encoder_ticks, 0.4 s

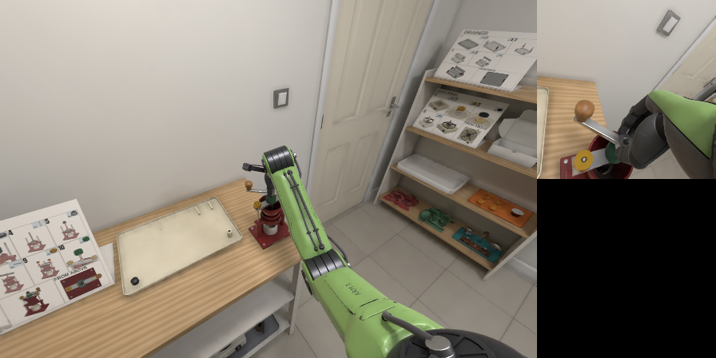R joints 39 17 89 -93 30, 647 -316 1085, 7 7 -100, 82 -58 2, 17, tips 15 31 124, 24 62 125, 6 64 125, -10 43 56. Torso joints 812. Base. Camera 127 -40 1581, 71 -36 -61, -46 -89 0
2495,2243,3058,992,2393,17,15,31,124,24,62,125,6,64,125,-10,43,56,812,0,0,2048

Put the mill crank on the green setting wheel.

2488,2242,3048,1007,2395,2,16,51,117,22,52,122,6,52,120,-10,43,56,812,0,0,2048
